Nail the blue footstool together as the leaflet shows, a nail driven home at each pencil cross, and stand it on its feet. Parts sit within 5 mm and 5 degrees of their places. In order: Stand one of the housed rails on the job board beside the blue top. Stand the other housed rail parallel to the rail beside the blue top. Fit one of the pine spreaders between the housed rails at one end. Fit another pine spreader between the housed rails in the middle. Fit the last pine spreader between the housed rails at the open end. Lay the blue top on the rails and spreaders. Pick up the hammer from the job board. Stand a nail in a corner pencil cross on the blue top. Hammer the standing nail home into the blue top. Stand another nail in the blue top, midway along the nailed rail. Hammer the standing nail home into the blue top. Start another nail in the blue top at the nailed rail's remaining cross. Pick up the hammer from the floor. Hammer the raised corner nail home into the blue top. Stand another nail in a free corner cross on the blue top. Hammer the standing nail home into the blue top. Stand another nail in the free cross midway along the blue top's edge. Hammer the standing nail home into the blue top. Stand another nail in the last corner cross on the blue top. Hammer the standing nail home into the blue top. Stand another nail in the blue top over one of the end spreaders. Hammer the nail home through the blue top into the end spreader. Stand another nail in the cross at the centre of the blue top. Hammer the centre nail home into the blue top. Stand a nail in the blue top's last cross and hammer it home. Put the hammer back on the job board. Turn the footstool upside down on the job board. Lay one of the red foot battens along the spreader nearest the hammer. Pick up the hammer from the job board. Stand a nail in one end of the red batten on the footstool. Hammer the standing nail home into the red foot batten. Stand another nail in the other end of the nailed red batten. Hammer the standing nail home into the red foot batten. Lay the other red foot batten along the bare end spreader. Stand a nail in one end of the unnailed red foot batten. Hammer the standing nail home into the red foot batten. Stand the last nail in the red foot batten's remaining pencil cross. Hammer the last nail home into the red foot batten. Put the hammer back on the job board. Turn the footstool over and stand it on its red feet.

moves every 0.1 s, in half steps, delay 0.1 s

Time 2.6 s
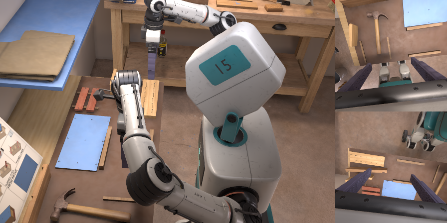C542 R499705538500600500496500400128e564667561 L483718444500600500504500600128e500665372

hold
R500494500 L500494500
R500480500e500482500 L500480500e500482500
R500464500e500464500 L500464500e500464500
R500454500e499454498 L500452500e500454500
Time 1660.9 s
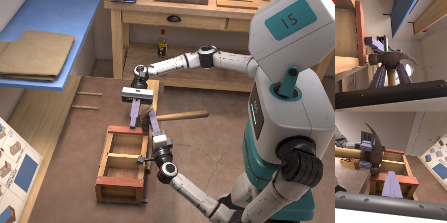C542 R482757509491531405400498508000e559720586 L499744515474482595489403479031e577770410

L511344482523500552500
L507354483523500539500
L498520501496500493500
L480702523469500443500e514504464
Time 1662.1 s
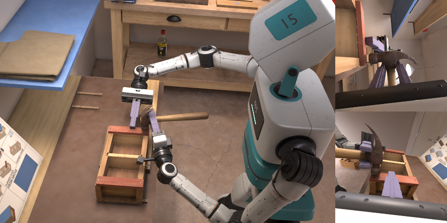C542 R482757509491531405400498508000e558720586 L499744515475482595489403479031e576769410

L511344482523500552500
L505352484525500540500
L496518501498500494500
L480700523469500441500
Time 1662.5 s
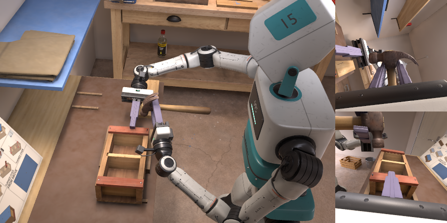C542 R481757509491530405400498509000e559720586 L500728513479471593507404472030e575769412

L483680520473500448500e512504467
L501436491512498519500
L510344480525498551500
L505352484525500540500
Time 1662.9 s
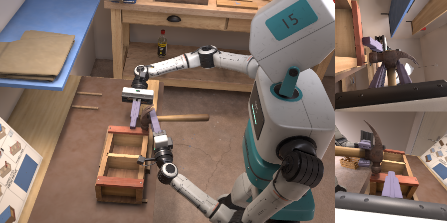C542 R481757509491530405400499509000e559720586 L500729513479470593506404471030e576769412

L497518503496500495500
L480700523469500441500
L483680518473500448500
L502434493512500519500
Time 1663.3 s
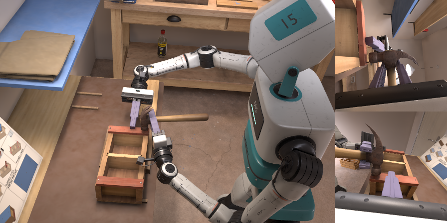C542 R482757509491530405400498508000e559720586 L499744515475482595489403479030e577770410

L511344482525500551500e484494522
L505352484525500540500e481492521
L496518501496500495500
L480698523469500441500
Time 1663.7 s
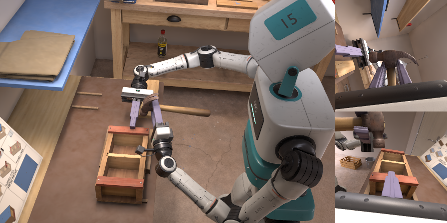C542 R481757509491530405400498509000e559720586 L500728513479471593507404472030e574769411

L483680520473498448500
L502436493512500519500
L510344480523500552500
L505352484525500540500
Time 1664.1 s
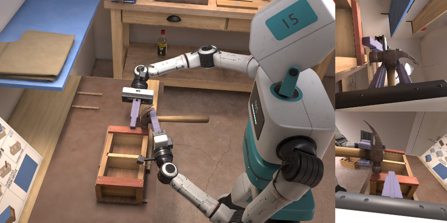C542 R481757509491530405400499509000e559720586 L500728514479471593506404471030e575769412

L499518503498500494500
L480700523469500441500e516506464
L483682518473500448500e510504465
L501436491512498519500
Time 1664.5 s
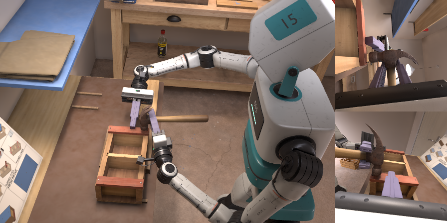C542 R482757509491531405400498508000e559720586 L499744515475482595488403478030e576769409

L509344482523498552500
L505350484525500540500
L498518501498500494500
L480700523469500443500
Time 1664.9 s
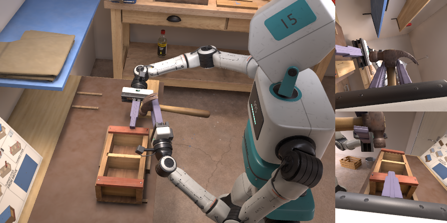C542 R481757509491530405400498509000e559720586 L500728513479471593506404472030e575769412

L483680520471500448500
L502434493512500517500
L508348479515500546500e472488496
L509400489484502524500e440466443
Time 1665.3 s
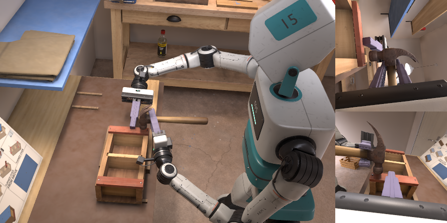C542 R481757509491530405400499509000e559720586 L500729514479473594505404474030e574769410

L502526499449498491500e429448403
L493546498460496486500
L495516497485498492500
hold
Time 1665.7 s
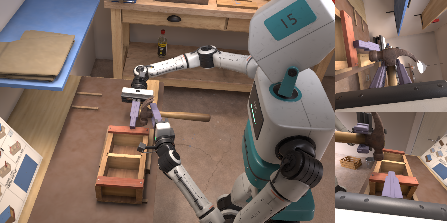C542 R481757509491530405400499509000e559720586 L500734513477500597500400500030e564761397

hold
L496480501490500547500
L496466501479500593500
L496466501474500609500
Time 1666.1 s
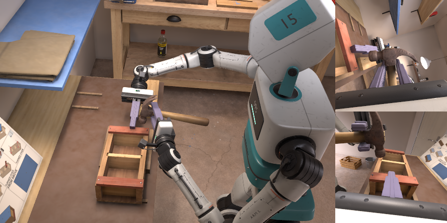C542 R481757509491530405400499509000e559720586 L501730513477499597534406508030e562760396

L496478501474500609500
L496482499474500609500
L496484499478500602500
L496490501486500561500
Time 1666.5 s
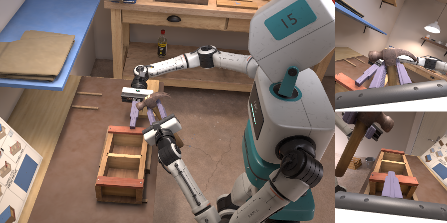C542 R481757509491530405400499509000e559720586 L501726513478500597591463521030e559756394

L496498501495500523511
hold
hold
hold
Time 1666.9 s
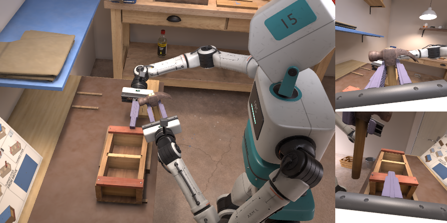C542 R481757509491530405400499509000e559720586 L501726513478501598594473521041e558756394

L496496499502498499460
hold
L496502501
hold
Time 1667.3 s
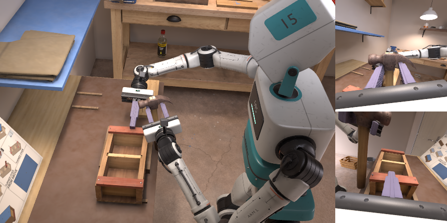C542 R481757509491530405400499509000e559720586 L501725513477500597594473522041e558756394

hold
hold
L496502499501498491500
L496508499510500453500
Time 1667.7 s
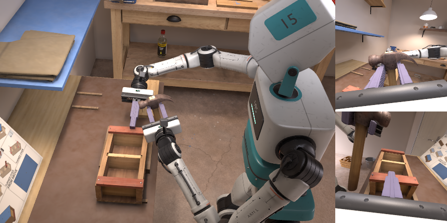C542 R481757509491530405400499509000e559720586 L501726513477500597593470522032e558756394

L496514501520500412500
L496518501525500393500
L498522501526500389500
L496530501526500389500
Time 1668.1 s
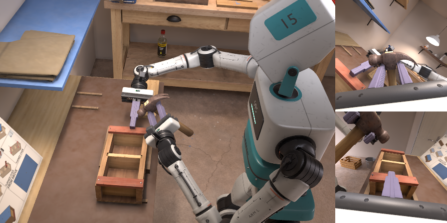C542 R481757509491530405400499509000e559720586 L501729513477500597547413511032e561759396

L496536501524500398500
L496524501515500436500
L496508501505500477500
hold
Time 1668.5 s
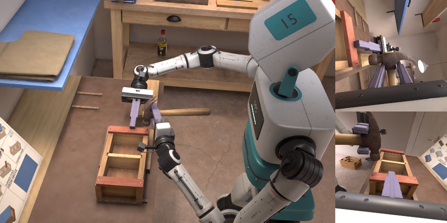C542 R481757509491530405400499509000e559720586 L500734513477500597500400500032e565762398

hold
L498464501526502510500
L499428496552502524500e558546584
L496436493548500520500e557542593
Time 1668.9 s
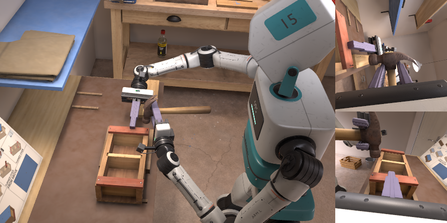C542 R481757509491530405400499509000e559720586 L501727513480480596509402481032e570766406

L495470497524498509500
L488574510493500479500
L479722528463500436500
L485668517473500454500
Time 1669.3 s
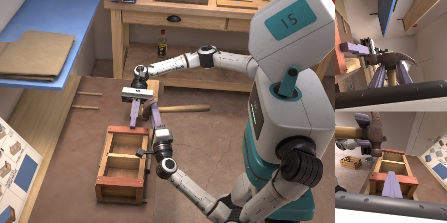C542 R481757509491530405400498509000e559720586 L499745515475486596491402483033e575769408

L505410490517500526500
L512342484525500551500
L506364486522500535500
L497540503494500487500
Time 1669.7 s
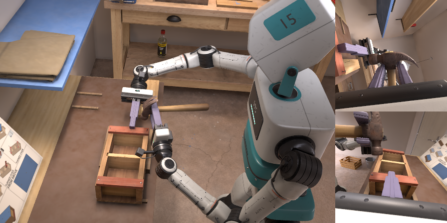C542 R481757509491530405400498509000e559720586 L500724513480470593512405472032e574769412

L479716526467500437500
L485664517475500453500e509502474
L505408490515500527500e492496509
L513342481527500552500e490498526
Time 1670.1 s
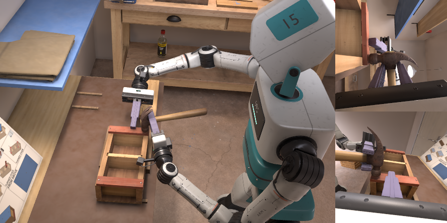C542 R481757509491530405400498509000e559720586 L499740514476482595497402481032e576769409

L505362484522500537500e484494524
L495542506492500488500e503500489
L479714526465500438500
L485664517475500453500
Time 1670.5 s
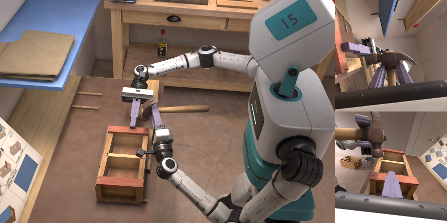C542 R481757509491530405400498509000e559720586 L499745515476486596491402484034e575769408

L503408489517500528500
L512342477528500554500
L507360483522498537500
L497538505492500488500
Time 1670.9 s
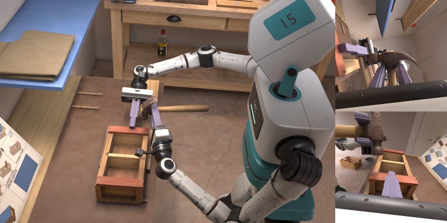C542 R481757509491530405400499509000e559720586 L501724512480470593512405472031e574769412

L479714526465500438500
L482664516477500453500
L505406488517500526500e495498512
L510342480522500550500e484496516
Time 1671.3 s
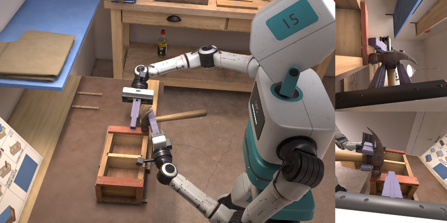C542 R481757509491530405400498509000e559720586 L499740514476482595497402481030e576769409

L506362486524500536500e483494520
L497538505496500489500e506502492
L479714526467500437500
L485662517475500453500
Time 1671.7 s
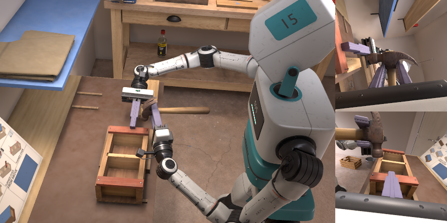C542 R481757509491530405400498509000e559720586 L499745515476486596491402483032e575769408

L503408489515498527500
L512342479525500553500
L505360484522500537500
L495538506494500487500
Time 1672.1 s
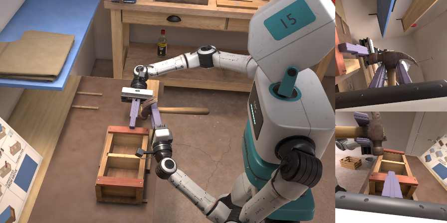C542 R481757509491530405400499509000e559720586 L501724513480471594511405473031e573768411

L479714526468500439500
L485662517475500455500
L505408488515500527500e494498508
L512342477527500552500e490498522
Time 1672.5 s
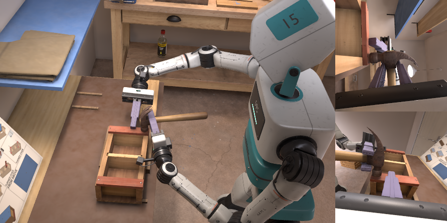C542 R481757509491530405400498509000e559720586 L499741514477482596497402481031e575769409

L505360484524498536500
L495538506492500488500
L479714526465500438500
L485662517475500455500
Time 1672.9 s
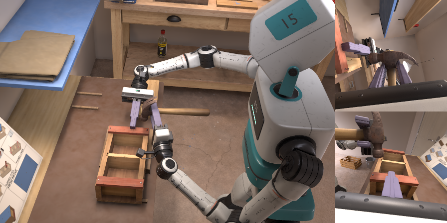C542 R481757509491530405400498509000e559720586 L499745515475487596490402484032e575769407

L505406490517500528500
L512340479527500552500
L505360484522498537500
L495538506492500488500
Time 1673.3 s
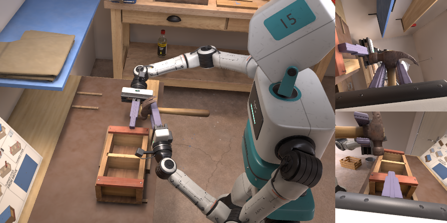C542 R481757509491530405400499509000e559720586 L500724513480471593512405472031e574768411

L479714526467500437500e509502463
L485662517477500453500e509502474
L505408488515500529500e499500515
L513360481513500548500e481494500
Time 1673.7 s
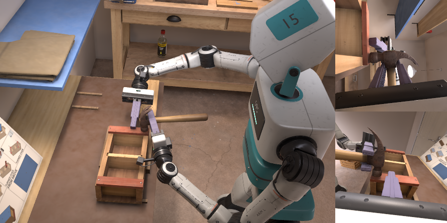C542 R481757509491530405400498509000e559720586 L499741514477482596497402481031e575769408

L508412491483500520500e446468448
L504530501454500487500
L495538497468498485500
hold
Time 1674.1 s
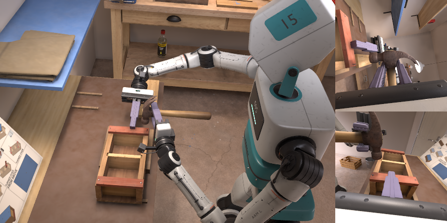C542 R481757509491530405400499509000e559720586 L500734513477499597500400499030e565762397

L499498503
L498498501500500500500
hold
hold
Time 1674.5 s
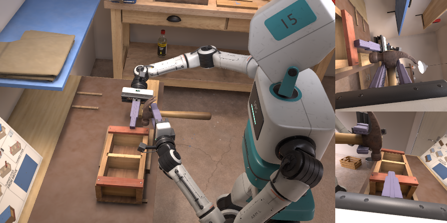C542 R481757509491530405400499509000e559720586 L501734513477500597500400500030e565762397

hold
hold
L496498501
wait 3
L498460501532502507500
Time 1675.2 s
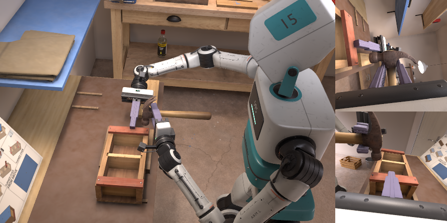C542 R481757509491530405400499509000e559720586 L501734513477500597500400500030e564762397

L499424496559504513500
L493444492545500509500
L493496498515498500500
L486630515482500462500
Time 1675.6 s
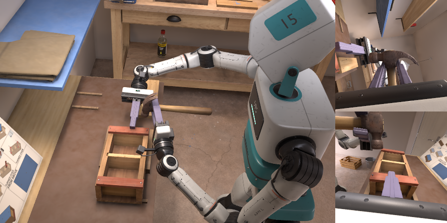C542 R481757509491530405400499509000e559720586 L501723512479471593506404472030e573768408

L480742529461502430500
L492578507489500478500
L510370484518500543500
L509338482526500548500
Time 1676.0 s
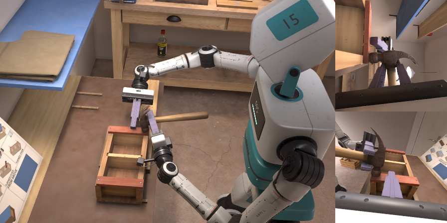C542 R481757509491530405400498509000e559720586 L500742514475484596489402481030e574769407

L506424492510500520500
L490622514480500464500
L477738528461500430500e504496461
L492578507490500480500e502498487
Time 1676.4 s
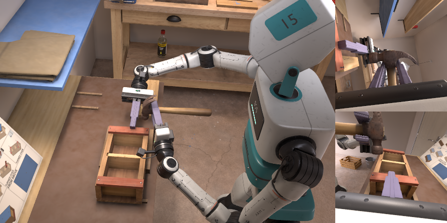C542 R481757509491530405400499509000e559720586 L499743515475486596487402482030e573768405

L509370482520500544500e496500520
L509336482528500550500e493502532
L504422492512500519500
L490622514480502464500
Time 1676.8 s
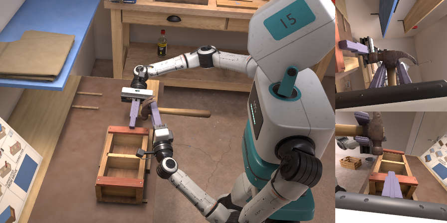C542 R481757509491530405400499509000e559720586 L501724512479471593506404472030e573768408

L477738528461500430500
L492574507490500480500
L510372484517500541500
L509336481528500548500
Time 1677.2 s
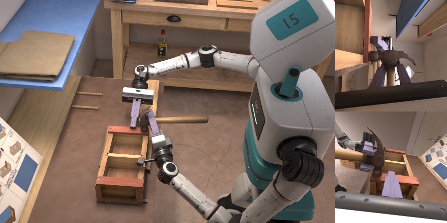C542 R481757509491530405400498509000e559720586 L500742514476485596489402482031e574768407

L506422492511500522500
L489616512483500468500e507502475
L477736526464500432500
L490574507490500480500
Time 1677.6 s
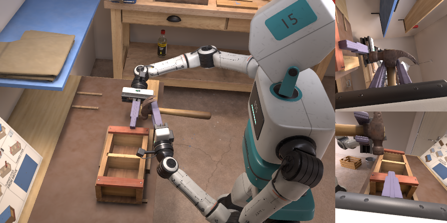C542 R481757509491530405400498509000e559720586 L499743514475486596487402482030e574768405

L510372486517498541500
L509336481528500548500
L506422492510500520500
L487616512481500466500
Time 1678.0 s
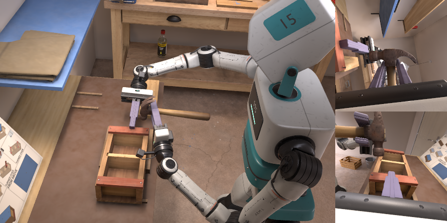C542 R481757509491530405400498509000e559720586 L501724512479472594505404472030e572768408

L477736526464500432500e505498463
L492574507490500480500
L512370484520500544500
L509338482528500550500
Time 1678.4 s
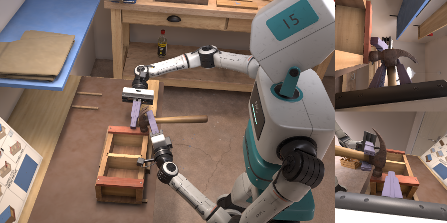C542 R481757509491530405400498509000e559720586 L500742514476485596489402482030e574768406

L504420492513500521500
L488616514481500466500
L477736526461500430500
L491574505489500478500e503500484
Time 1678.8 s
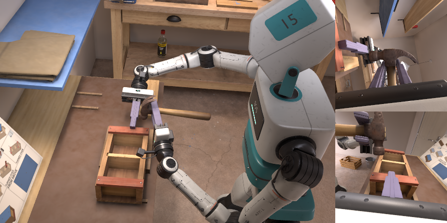C542 R481757509491530405400499509000e559720586 L499743515475486596487402483030e573768405

L512374484516500543500e493496511
L509372489501502544500e464478478
L506474498462500512500e426444425
L497546499456498493500
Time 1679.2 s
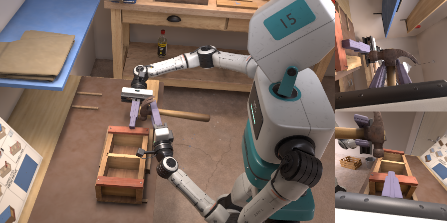C542 R481757509491530405400499509000e559720586 L501729514478485596503401485030e566762398

L492520496
L496502501496500501500
hold
hold
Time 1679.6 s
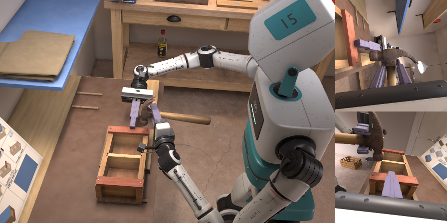C542 R481757509491530405400499509000e559720586 L501734513477500597500400500030e563760395

L516492499489500545500
L535484499479500593500
L537486499474500609500
L525490498474500609500
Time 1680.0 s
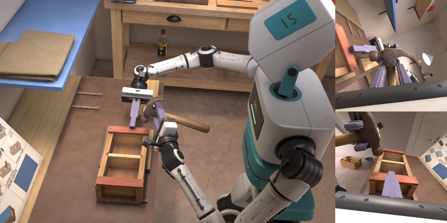C542 R481757509491530405400499509000e559720586 L506732513477499597544411510030e564759391

L519492500474500609500
L515494501475500600500
L508496499485500564500
L500498500494500521511
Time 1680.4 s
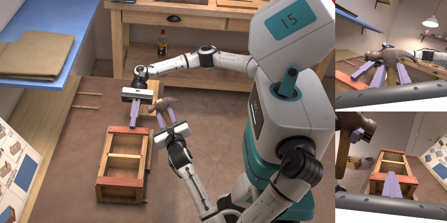C542 R481757509491530405400499509000e559720586 L510730513477500597592469522030e562756387

L496500501501500502500
L496500501
hold
hold
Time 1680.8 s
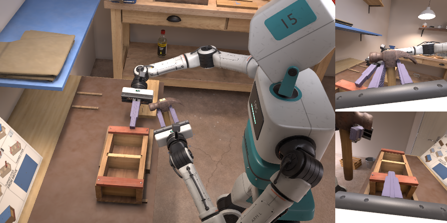C542 R481757509491530405400499509000e559720586 L511730513477500597594473522042e563756387

hold
L496500501499500498460
L496502501499500498460
L496500501500500500460
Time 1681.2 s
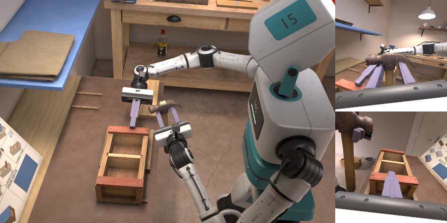C542 R481757509491530405400499509000e559720586 L511730513477500597593472522041e562756387

hold
hold
L497500499500500500490
L496500499502500493490
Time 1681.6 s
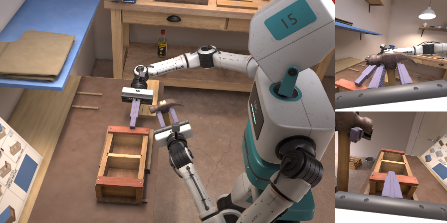C542 R481757509491530405400499509000e559720586 L511730513477500597593472522033e562756387

L488504502511500455490
L480508502520500412500
L475508502527500393500e504512520
L471508501526500391500e502510520
